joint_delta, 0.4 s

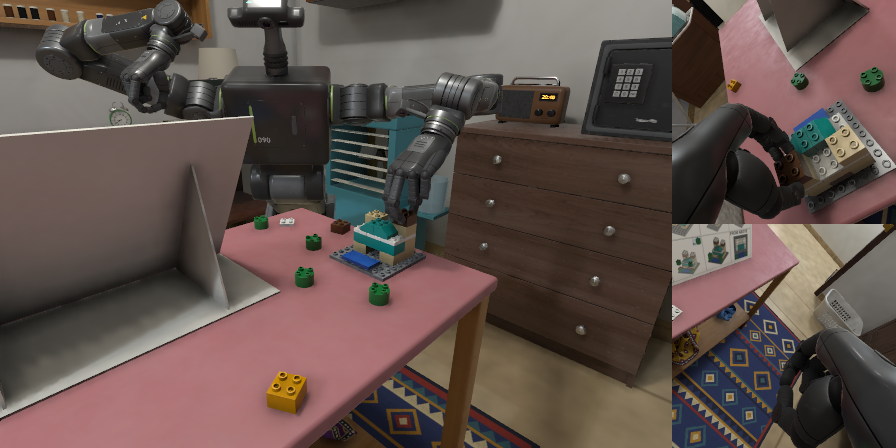R joints 151 60 -83 141 103 -113 107, 357 -239 234, 0 0 -100, 87 -50 0, 0, tips 17 40 104, 20 54 106, 6 44 65, -10 42 58, -21 41 52. L joints 123 67 -102 97 108 -55 -19, 577 300 92, 0 -1 -100, -71 70 -1, 30, tips 15 -22 124, 22 -67 126, 5 -67 125, -10 -42 56, -22 -42 51. Torso joints 101. Base. Camera 1223 198 317, -93 -3 -36, -3 100 0

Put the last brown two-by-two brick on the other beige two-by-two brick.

R499500500500499500500500t502510494i502490494m500500498r500500498l500501499 L499500500500500501499514t500505500i501491500m500491500r500502506l500502505 B500500500
